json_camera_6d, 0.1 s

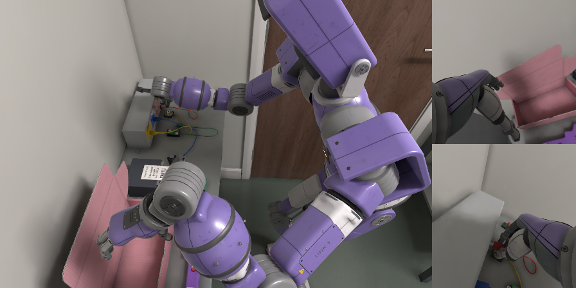R -216 -163 1343, -14 61 78, 20 -75 63, 7, tips 15 37 124, 24 60 125, 7 58 125, -10 43 56. L -158 195 647, 2 64 77, 99 -9 6, 96, tips 15 12 123, 21 -106 124, 4 -106 125, -13 -107 122. Base. Camera 987, -2 -64 -77
{"right": {"position": [-0.216, -0.163, 1.343], "rotation": [-0.971, -0.237, 0.018, 0.195, -0.752, 0.629], "gripper": 0.007, "thumb": [0.015, 0.037, 0.124], "index": [0.024, 0.060, 0.125], "middle": [0.007, 0.058, 0.125], "ring": [-0.010, 0.043, 0.056]}, "left": {"position": [-0.158, 0.195, 0.647], "rotation": [-0.107, -0.762, 0.638, 0.994, -0.094, 0.055], "gripper": 0.096, "thumb": [0.015, 0.012, 0.123], "index": [0.021, -0.106, 0.124], "middle": [0.004, -0.106, 0.125], "ring": [-0.013, -0.107, 0.122]}, "base": [0.000, 0.000, 0.000]}

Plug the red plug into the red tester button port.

{"right": {"position": [-0.223, -0.163, 1.342], "rotation": [-0.971, -0.238, 0.016, 0.194, -0.752, 0.629], "gripper": 0.000, "thumb": [0.017, 0.057, 0.117], "index": [0.022, 0.049, 0.122], "middle": [0.006, 0.049, 0.121], "ring": [-0.010, 0.043, 0.056]}, "left": {"position": [-0.157, 0.195, 0.647], "rotation": [-0.107, -0.762, 0.638, 0.994, -0.093, 0.055], "gripper": 0.096, "thumb": [0.015, 0.012, 0.123], "index": [0.021, -0.106, 0.124], "middle": [0.004, -0.106, 0.125], "ring": [-0.013, -0.107, 0.122]}, "base": [0.000, 0.000, 0.000]}
